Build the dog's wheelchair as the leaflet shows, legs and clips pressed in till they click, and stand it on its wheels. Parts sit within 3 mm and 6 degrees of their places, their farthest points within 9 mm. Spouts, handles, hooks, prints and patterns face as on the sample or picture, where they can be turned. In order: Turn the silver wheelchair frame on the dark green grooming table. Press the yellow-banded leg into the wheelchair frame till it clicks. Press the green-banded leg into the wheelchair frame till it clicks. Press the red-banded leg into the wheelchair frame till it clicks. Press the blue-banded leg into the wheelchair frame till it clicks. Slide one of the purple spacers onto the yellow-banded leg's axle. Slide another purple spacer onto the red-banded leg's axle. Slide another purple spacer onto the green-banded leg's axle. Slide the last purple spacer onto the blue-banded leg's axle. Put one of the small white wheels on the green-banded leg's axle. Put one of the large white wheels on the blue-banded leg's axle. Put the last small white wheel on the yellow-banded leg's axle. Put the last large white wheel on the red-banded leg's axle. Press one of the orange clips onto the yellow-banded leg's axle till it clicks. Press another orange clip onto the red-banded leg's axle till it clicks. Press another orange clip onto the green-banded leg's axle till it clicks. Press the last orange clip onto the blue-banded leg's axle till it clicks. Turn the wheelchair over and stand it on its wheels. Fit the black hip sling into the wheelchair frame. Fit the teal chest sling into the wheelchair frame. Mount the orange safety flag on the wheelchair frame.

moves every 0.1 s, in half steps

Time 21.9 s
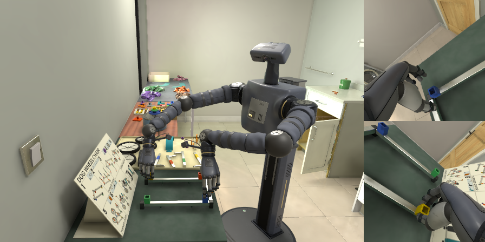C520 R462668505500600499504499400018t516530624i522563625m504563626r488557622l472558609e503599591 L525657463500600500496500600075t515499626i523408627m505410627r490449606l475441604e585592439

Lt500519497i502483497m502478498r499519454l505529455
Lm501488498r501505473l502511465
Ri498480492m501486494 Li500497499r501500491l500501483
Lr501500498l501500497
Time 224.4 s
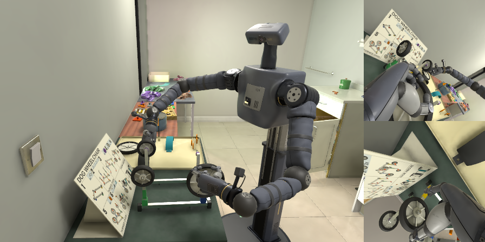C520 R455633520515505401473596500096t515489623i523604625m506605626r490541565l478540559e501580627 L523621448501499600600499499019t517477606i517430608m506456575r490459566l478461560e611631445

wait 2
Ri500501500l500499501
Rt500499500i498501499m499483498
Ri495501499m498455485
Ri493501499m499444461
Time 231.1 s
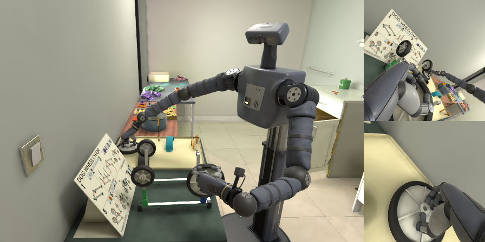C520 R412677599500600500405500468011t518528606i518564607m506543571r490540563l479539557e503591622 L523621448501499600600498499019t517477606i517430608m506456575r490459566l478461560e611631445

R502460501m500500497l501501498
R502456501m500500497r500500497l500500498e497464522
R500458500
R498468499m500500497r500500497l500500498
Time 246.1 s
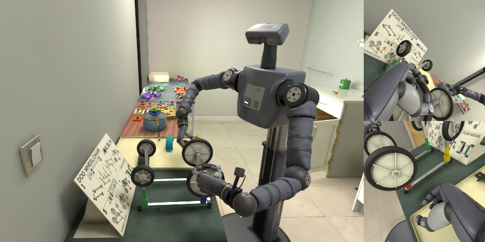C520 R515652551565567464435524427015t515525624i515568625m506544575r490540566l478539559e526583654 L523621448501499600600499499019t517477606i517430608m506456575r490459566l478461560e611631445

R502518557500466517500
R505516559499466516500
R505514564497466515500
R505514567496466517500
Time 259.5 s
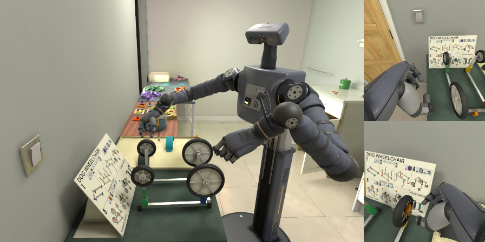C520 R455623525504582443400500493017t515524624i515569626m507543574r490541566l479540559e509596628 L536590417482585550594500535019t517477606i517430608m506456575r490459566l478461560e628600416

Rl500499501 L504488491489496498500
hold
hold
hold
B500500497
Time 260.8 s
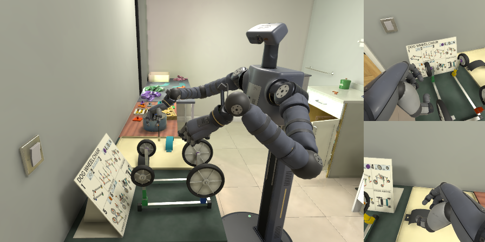C520 R459623569489582444402500519017t515524624i515569626m507543574r490540566l479539560e534596652 L508589443495586550599500511019t517477606i517430608m506456575r490459566l478461560e599599417

R501500503 B492501426
B492501424
L502498501 B492501423
L500500500 B492501425
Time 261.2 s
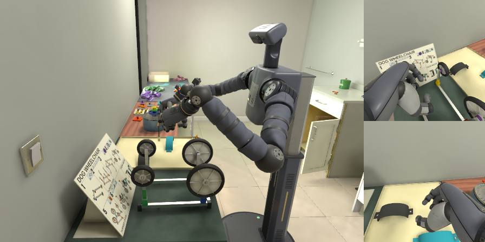C520 R472623606476582449409500542017t515524624i515569626m507543574r490540566l479539560e564596669 L489589473507586550599500487019t517477606i517430608m506456575r490459566l478461560e572599425

B493501428
B493501432
B494500438
B494500446
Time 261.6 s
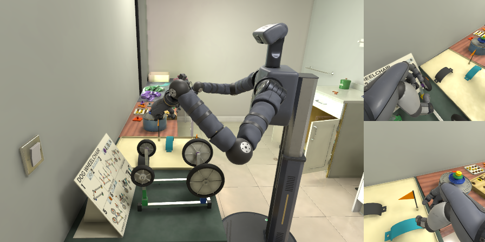C520 R489623635466582454420500559017t515524624i515569626m507543574r490540566l479539560e594596678 L480589500517586547594500467019t517477606i517430608m506456575r490459566l478461560e550599438

R499500497 B495500454
L501500496 B496500463
B498500474
R497500498 B499500485
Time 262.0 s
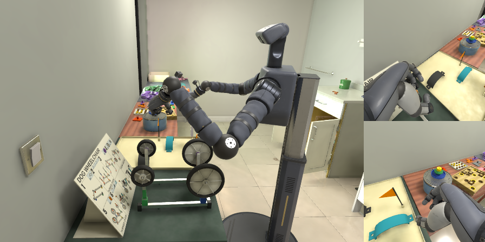C520 R500623648462582458426500567017t515524624i515569626m507543574r490540566l479539560e611596680 L477589515521586545591500458019t517477606i517430608m506456575r490459566l478461560e540599446

L499500497
R498500496
R499498497
L501500498
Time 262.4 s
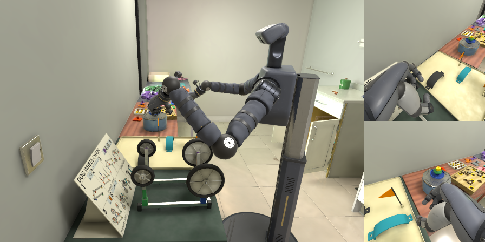C520 R500623648462582458426500568017t515524624i515569626m507543574r490540566l479539560e612596680 L477589515522586546590500457019t517477606i517430608m506456575r490459566l478461560e539599447

hold
hold
R509514497500510500500t499501500i500499500
R522530493499520502500
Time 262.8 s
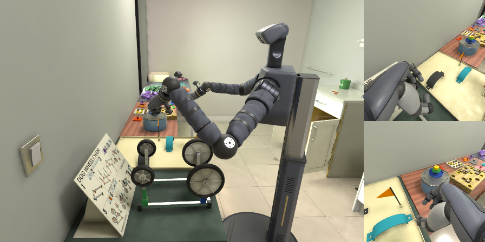C520 R502625647459582460430500571016t515525624i515569626m507543574r490540566l479539560e613597680 L477589515522586546590500457019t517477606i517430608m506456575r490459566l478461560e539599447

R530542491499526502500t500501500
R533546491501532503500
R534550489501534503500
R537550489498536503500
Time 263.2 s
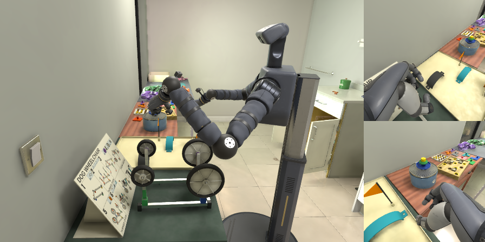C520 R509635646449581471449499586015t515525624i515569626m507543574r490540566l479539560e617605676 L477589515522586546590500457019t517477606i517430608m506456575r490459566l478461560e539599447

R535550488498536503500
R534552489499534502500
R534552489499534502500e506538470
R534552489501534503500e504538469
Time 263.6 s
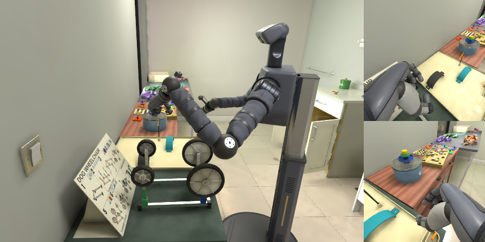C520 R516646644441579485474499597015t515525624i515569626m507543574r490540566l479539560e619614670 L477589515522586546590500457019t517477606i517430608m506456575r490459566l478461560e539599447

R534552489501534503500e503542463
R535552488499534502500e504544459
R535550488499534502500e502540458
R532550488499534502500
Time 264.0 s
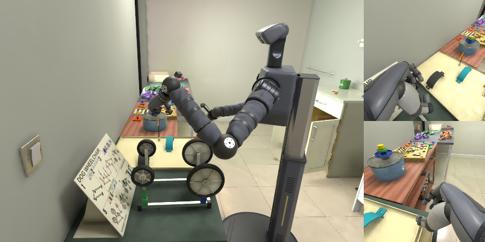C520 R524658642438578500500500600015t515525624i515569626m507543574r490540566l479539560e620623661 L477589515522586546590500457019t517477606i517430608m506456575r490459566l478461560e539599447

R528544490499530502500
R522534493499522502500
R512518496500512500500
hold
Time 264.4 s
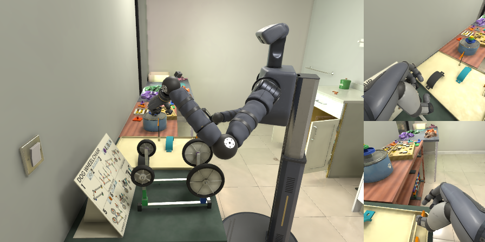C520 R528664641438578509514500599015t515525624i515569626m507543574r490540566l479539560e621629655 L477589515522586546590500457019t517477606i517430608m506456575r490459566l478461560e539599447

hold
R498500499500500500500
hold
R500500500
R501510503
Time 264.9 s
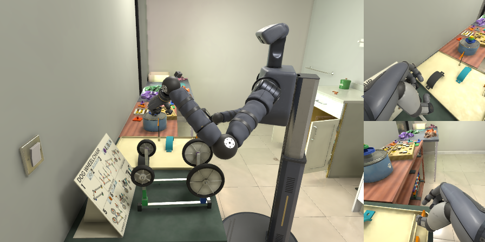C520 R528664641438578509515500599015t515525624i515569626m507543574r490540566l479539560e621629654 L477589515522586546590500457019t517477606i517430608m506456575r490459566l478461560e539599447

R501520503
R500526500
R500530500500502500500
R500528500e498502496
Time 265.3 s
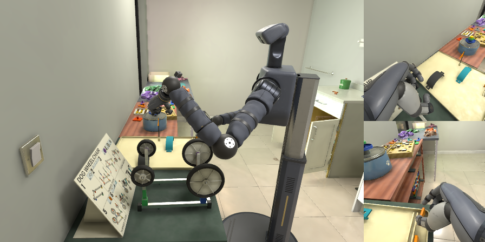C520 R528669641438578509515500599015t515525624i515569626m507543574r490540566l479539560e622630653 L477589515522586546590500457019t517477606i517430608m506456575r490459566l478461560e539599447

R501522498
R500518500
R501516498t500504500i500495500
R500508500i500494500
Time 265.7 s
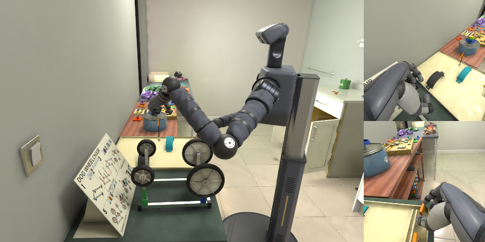C520 R528674641438578509515500599014t515526624i515568626m507543574r490540566l479539560e621630652 L477589515522586546590500457019t517477606i517430608m506456575r490459566l478461560e539599447

Rt500504500i501494500
Rt500504500i501493500
Rt500501500i500496499
Rt501508498i501490497m500500499r500500499l500501499
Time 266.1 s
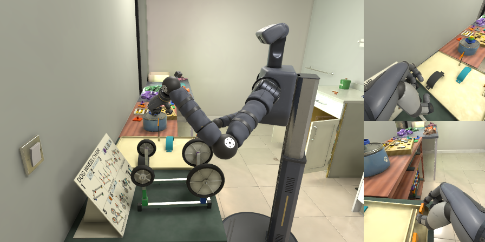C520 R528674641438578510515500599010t515529625i515564626m507543574r490540566l479539560e622630652 L477589515522586546590500457019t517477606i517430608m506456575r490459566l478461560e539599447

R500500500t501516495i502484494m500500497r500500497l501500497
R500494500t501515495i502486495l501500497
R501486498t501511497i502488496m500500497r500500497l501501497
R501472498t501507498i502491497m500500497r500500497l501500497
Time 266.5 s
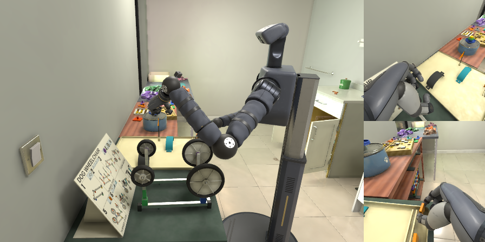C520 R528673641438578509515500599008t515530624i515563625m507543571r490540563l479539557e622630652 L477589515522586545590500457019t517477606i517430608m506456575r490459566l478461560e539599447

R500464500m500500497r500500497l500500498
R499460502m500500497r500500497l500500498
R499460502t501509498i501492498m500500497r500500497l500500498e492492512
R500470500e493492510
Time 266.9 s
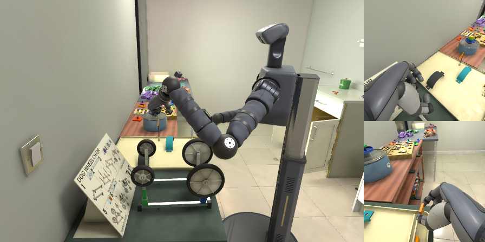C520 R528664641438578509515500599009t515529624i516563625m507543567r490540559l479540554e621629654 L477589515522586546590500457019t517477606i517430608m506456575r490459566l478461560e539599447

R500482500m500500497r500501498l500501498
R500492500
hold
Rm500501498r499501499l500501499
R500500500
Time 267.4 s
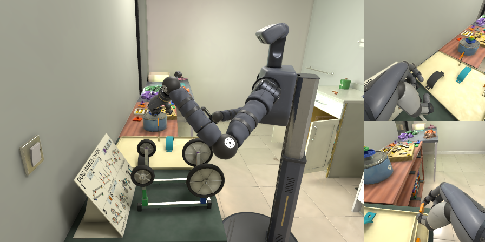C520 R527662641438578510515500599009t516530624i516563626m507544563r490541557l478541551e620629655 L477589515522586546590500457019t517477606i517430608m506456575r490459566l478461560e539599447

R501498498500498500500
R501494488500494500500r500502499
R498490474500488500500
R494484455500478500500
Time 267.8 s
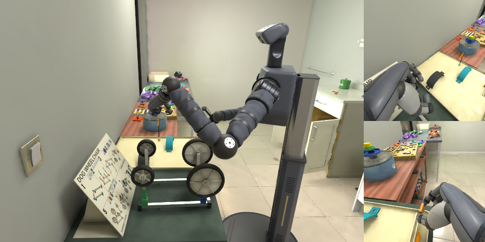C520 R527660637437578505508500600009t516530624i516563626m507544563r490543556l478541551e620628655 L477589515522586546590500457019t517477606i517430608m506456575r490459566l478461560e539599447

R493478439499470502500
R494474431499466502500e493494507
R495472429499464502500e489492509
R494474431499464502500e488496504
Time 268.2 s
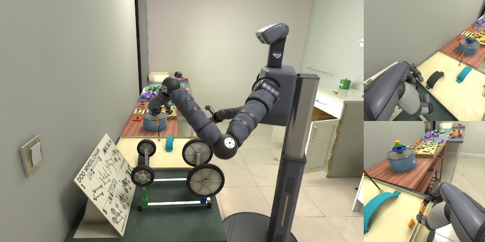C520 R526654621438577488482501598009t516530624i516563626m507544563r490543556l478541551e619628656 L477589515522586546590500457019t517477606i517430608m506456575r490459566l478461560e539599447

R492474429499464502500e486498500
R492472429500464500500e481496499
R492472429500466500500e478496500
R494474428499466502500e477496499
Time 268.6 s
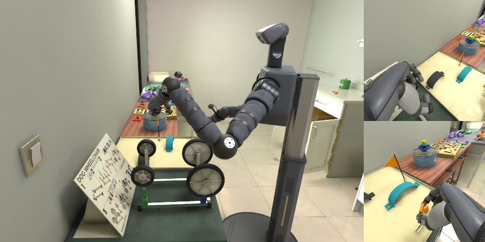C520 R524648604442577472457500590009t516530624i516563626m507544563r490543556l478541551e615627656 L477589515522586546590500457019t517477606i517430608m506456575r490459566l478461560e539599447

R492474429499464502500
R492474429499464502500
R492474429497464501500
R491474428498464499500e462492496
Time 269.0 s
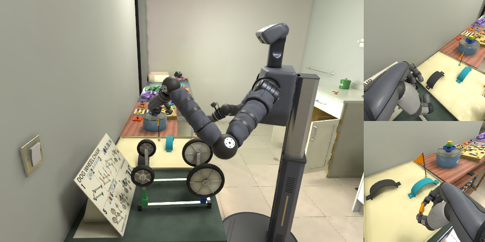C520 R523643588452576457434501575009t516530624i516563626m507544563r490543556l478541551e609627654 L477589515522586546590500457019t517477606i517430608m506456575r490459566l478461560e539599447

R491472428499466502500e456490494
R490472430499466502500t502509497i501490497m500501500e458490491
R491472428499464502500t502508498i501491498e457490488
R492474429500464500500t502509497i501490497e456486487
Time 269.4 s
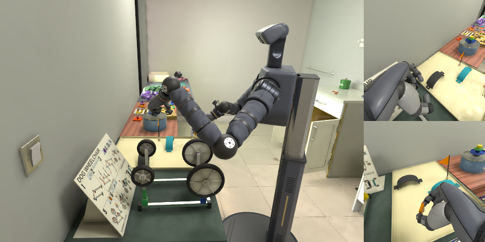C520 R522637571465576445416500554009t517530624i516563626m507545563r490543556l478541551e599624652 L477589515522586546590500457019t517477606i517430608m506456575r490459566l478461560e539599447

R492474429500464500500t501508498i501491498e452486485
R491472428499464502500t500510498i501489497e451484483
R489474427497466501500t500512497i502487496e450482481
R489474427497466501500t500510497i501489497e447478478
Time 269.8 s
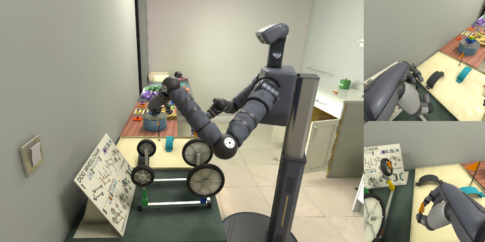C520 R520631554481575437405500530009t516530624i515563626m507545563r490543556l478541551e588621648 L477589515522586545590500457019t517477606i517430608m506456575r490459566l478461560e539599447

R491472428499464502500t501512496i502488496
R491472428500464500500t501514496i502486496
R491474428500466500500t501516495i503484494
R491478431499470502500t501518494i503482493
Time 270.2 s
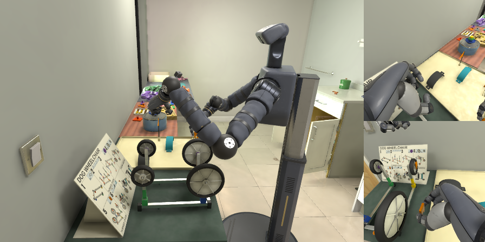C520 R519625538497575434400500504009t516530624i515562625m507545563r490543556l478541551e576615641 L477589515522586545590500457019t517477606i517430608m506456575r490459566l478461560e539599447

R494486438499474502500t501519494i503481493e463476470
R497500454500484500500t501516495i503484495e475488476
R500512471t501518494i503483494e492502480
R502510487t501516495i503484495
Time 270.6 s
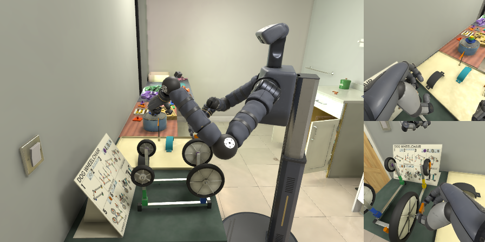C520 R518626529504575434400500494009t516530624i516563625m507545563r490543556l478541551e570613635 L477589515522586546590500457019t517477606i517430608m506456575r490459566l478461560e539599447

Rt500510497i501490497l500501500
Rt500508498i501492498
hold
R500500500
R501504498497500501500
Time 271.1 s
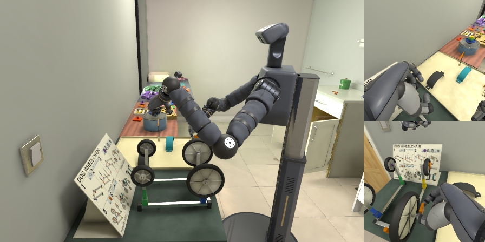C520 R518626529504575434400500494009t516530624i516563626m507545563r490543556l478542551e570613635 L477589515522586546590500457019t517477606i517430608m506456575r490459566l478461560e539599447

R502510494497502501500
R503516488494504501500
R504522483493504503500
R505526482493504503500
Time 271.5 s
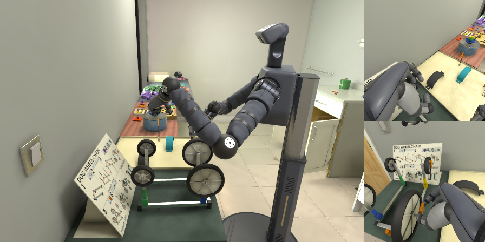C520 R519630526501572431400498496009t516530624i516563626m507545563r490543556l478542551e573617633 L477589515522586546590500457019t517477606i517430608m506456575r490459566l478461560e539599447

R505526479492504502500
R505520479
R504512481497498501500
R501506484497496501500
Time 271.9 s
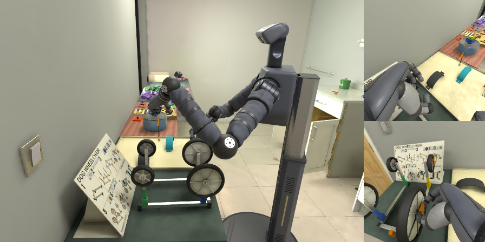C520 R520634521501570428400497497009t516530624i516563626m507545563r490543556l478542551e576621629 L477589515522586546590500457019t517477606i517430608m506456575r490459566l478461560e539599447

R501502488
R500504493500502500500
R501506498500508500500
R503506499500514500500
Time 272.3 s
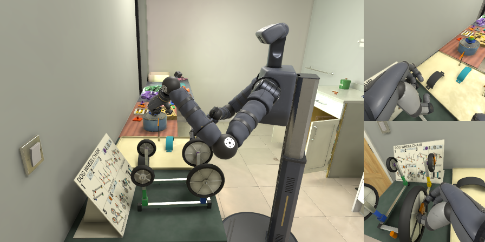C520 R519635520498569428400497500009t516530624i516563626m507545563r490543556l478542551e576622627 L477589515522586546590500457019t517477606i517430608m506456575r490459566l478461560e539599447

R503504499500514500500
R500502500503502499500e494496501
R497502501504488501500
R494504501504480501500
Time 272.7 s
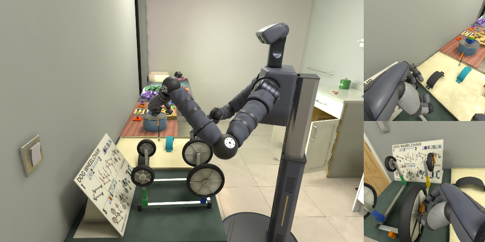C520 R519635520499571429400497498009t516530624i516563626m507545563r490543556l478542551e576622626 L477589515522586546590500457019t517477606i517430608m506456575r490459566l478461560e539599447

R496504499504480501500
R496502499504482501500
R498502499504484501500
R500502500506498499500
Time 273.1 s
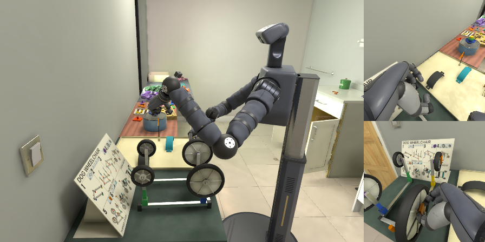C520 R519636520508573432401497486009t516530624i516563626m507545563r490543556l478542551e571617629 L477589515522586546590500457019t517477606i517430608m506456575r490459566l478461560e539599447

R502504501506512499500
R503502499504512501500
R501500498502504501500
R500498500
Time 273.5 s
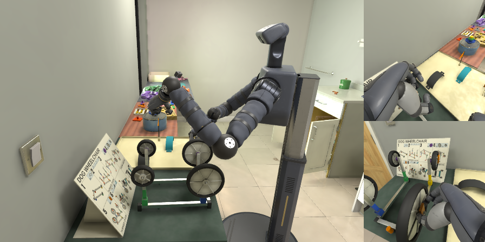C520 R519637519504575434400498492009t516530624i516563626m507545563r490543556l478542551e572619627 L477589515522586546590500457019t517477606i517430608m506456575r490459566l478461560e539599447

hold
hold
hold
R501502498501502503500t501513497i502487496
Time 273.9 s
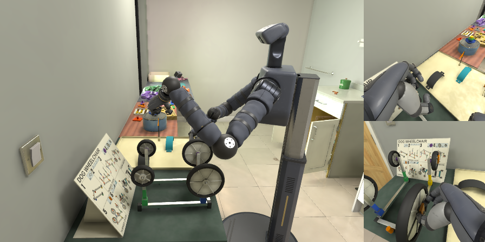C520 R519637520503575434400497492009t516530624i516563626m507545563r490543556l478542551e572619627 L477589515522586546590500457019t517477606i517430608m506456575r490459566l478461560e539599447

R501506498502504504500t501515496i502484495
R503510499t501516496
R500514500502502501500i502484495
R500518500t501519494i503480493
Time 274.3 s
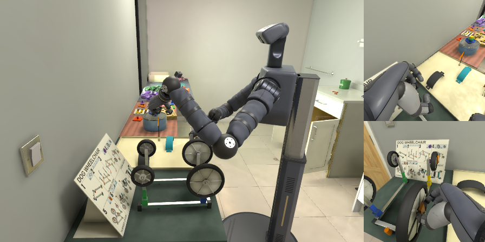C520 R519638519500575434400495494008t517530624i515563625m507545563r490543556l478542551e573620626 L477589515522586545590500457019t517477606i517430608m506456575r490459566l478461560e539599447

R500520500t501522492i504477491
Rt501525490i505474489
Rt501528488i506471487
Rt501531487i506468485
Rt501532486i507467484
R500514500
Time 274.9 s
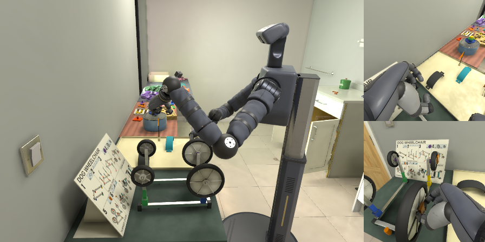C520 R519638520500575434400495494008t518531624i516562625m507545563r490543556l478542551e574620626 L477589515521586545590500457019t517477606i517430608m506456575r490459566l478461560e539599447

R500502500
R500492500e489490502
R500492500e491490503
R500492500t502530488i506470486e497496501
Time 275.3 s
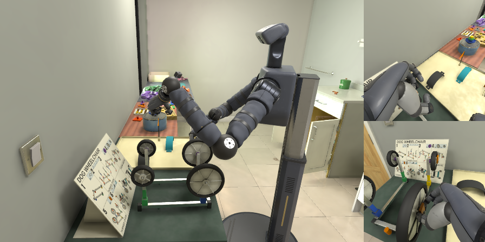C520 R519637519501576435400496494008t516531624i515562625m507545563r490543556l478542551e572619627 L477589515522586546590500457019t517477606i517430608m506456575r490459566l478461560e539599447

Rt502531487i506468485
R502496501t503533486i507467484
hold
R501494503
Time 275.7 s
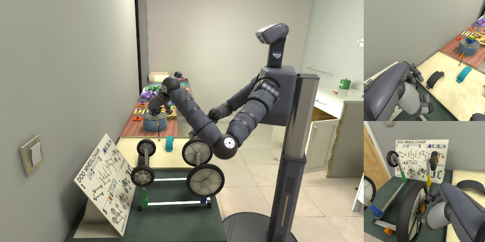C520 R519637519501576435400496494008t516531624i515563625m507545563r490543556l478542551e572619626 L477589515522586546590500457019t517477606i517430608m506456575r490459566l478461560e539599447

R501490503
hold
hold
R502496501
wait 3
